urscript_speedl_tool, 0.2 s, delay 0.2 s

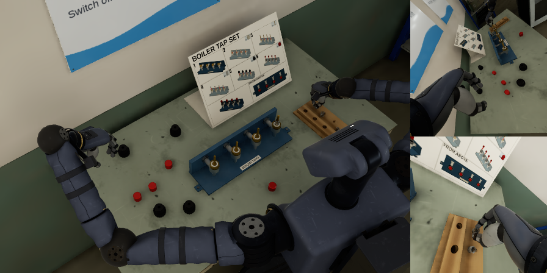R 437 1297 1093, 0 100 0, -35 0 94, 1, tips 15 35 124, 16 60 125, 7 44 69, -10 40 61, -21 39 55. L -287 1045 676, 0 100 0, -62 0 -78, 35, tips 15 -22 124, 24 -72 125, 6 -72 126, -10 -40 66, -21 -39 59. Base. Camera 2139, 0 81 58, 100 0 0

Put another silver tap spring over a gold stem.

speedl(in_tool([0.161, -0.053, -0.187, -0.01, 0.01, -0.20]), a=5) # right
rq_move(254) # right
set_thumb([0.000, 0.000, 0.000]) # right
set_index([0.000, 0.000, 0.000]) # right
set_middle([0.000, 0.000, -0.008]) # right
set_ring([0.000, 0.005, -0.007]) # right
set_little([0.000, 0.000, -0.005]) # right
speedl(in_tool([0.000, 0.000, 0.000, 0.00, 0.00, 0.00]), a=5) # left
rq_move(163) # left
set_thumb([0.000, 0.000, 0.000]) # left
set_index([0.000, 0.000, 0.000]) # left
set_middle([0.000, 0.000, 0.000]) # left
set_ring([0.000, 0.000, 0.000]) # left
set_little([0.000, 0.000, 0.000]) # left
set_base([0.000, 0.000, 0.00])
